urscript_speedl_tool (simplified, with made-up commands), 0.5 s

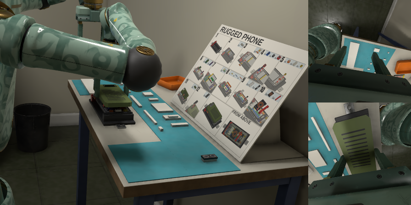R -89 342 1039, 0 100 0, -94 0 -35, 75. L -201 261 1355, 0 100 0, 93 0 36, 69. Base. Camera 403, 3 33 94, 100 -10 0

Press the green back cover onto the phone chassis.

right: speedl(in_tool([0.000, 0.000, 0.032, 0.00, 0.00, 0.00]), a=5)
right: rq_move(104)
left: speedl(in_tool([0.000, 0.000, 0.000, 0.00, 0.00, 0.00]), a=5)
left: rq_move(95)
set_base([0.000, 0.000, 0.000])
